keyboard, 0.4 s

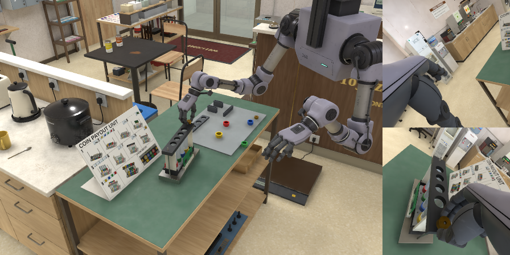R -36 912 1506, 1 100 0, -73 1 -68, 20, tips 14 29 124, 22 65 125, 5 63 125, -11 40 60, -27 38 55. L 295 749 987, -32 94 -11, 85 33 41, 96, tips 15 12 123, 26 -105 124, 5 -106 125, -16 -106 122, -40 -102 103. Base. Camera 1116, -1 53 84, 100 3 0

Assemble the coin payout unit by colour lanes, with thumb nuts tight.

R> a1 r1 w1 e46 x15 ring 0 1 -2 little 0 1 -1
